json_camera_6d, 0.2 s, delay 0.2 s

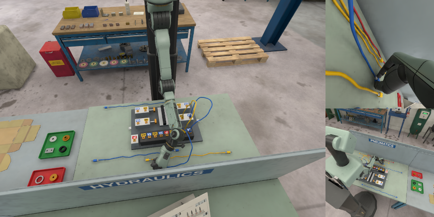R -50 366 1003, -59 45 67, -16 75 -64, 3, tips 19 40 149, 21 72 151, 8 52 89, -14 49 79. Base. Camera 1033, -1 -62 -79
{"arm": {"position": [-0.050, 0.366, 1.003], "rotation": [0.793, 0.484, 0.370, -0.159, 0.751, -0.641], "gripper": 0.003, "thumb": [0.019, 0.040, 0.149], "index": [0.021, 0.072, 0.151], "middle": [0.008, 0.052, 0.089], "ring": [-0.014, 0.049, 0.079]}, "base": [0.000, 0.000, 0.000]}

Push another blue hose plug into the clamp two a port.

{"arm": {"position": [-0.050, 0.367, 1.005], "rotation": [0.794, 0.483, 0.370, -0.158, 0.751, -0.641], "gripper": 0.000, "thumb": [0.022, 0.068, 0.138], "index": [0.026, 0.044, 0.139], "middle": [0.008, 0.052, 0.086], "ring": [-0.014, 0.049, 0.076]}, "base": [0.000, 0.000, 0.000]}
